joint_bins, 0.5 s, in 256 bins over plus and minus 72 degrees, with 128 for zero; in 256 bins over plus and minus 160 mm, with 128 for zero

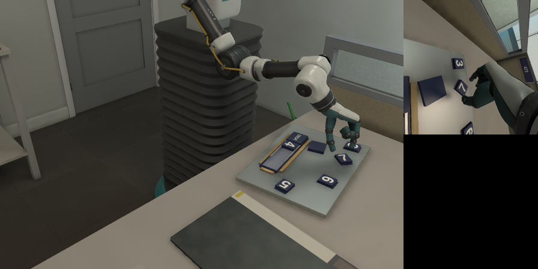R joints 38 -3 72 19 -70 -62, 649 -152 811, 29 -17 -94, 56 83 3, 28, tips 15 17 125, 15 76 126, 7 44 74, -10 40 66, -22 39 59. Torso joints 327. Base. Camera 1008 -1117 1419, -59 62 -52, 72 69 0

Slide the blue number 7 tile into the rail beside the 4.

130 127 121 125 133 130 73 128 128 128 128 128 128 128 128 128 128 128 128 128 128 128 128 128 128 128
